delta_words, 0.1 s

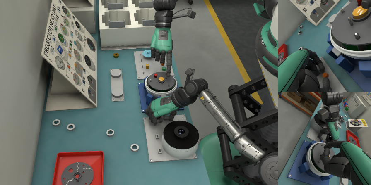R 101 757 913, 0 100 -5, -7 -5 -100, 0, tips 33 78 95, 29 110 121, 5 40 63, -10 37 59, -22 38 54. L 79 867 726, 0 100 -1, 99 0 -13, 10, tips 17 -29 107, 17 -65 108, 6 -43 74, -10 -40 66, -21 -39 60. Base. Camera 1672, 0 71 71, 100 0 0

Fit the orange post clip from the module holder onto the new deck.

Rt501499500i500500500m500500500r500500500l500500500 L right 0 close 4t500495500i500505500m500500500r500500500l500500500
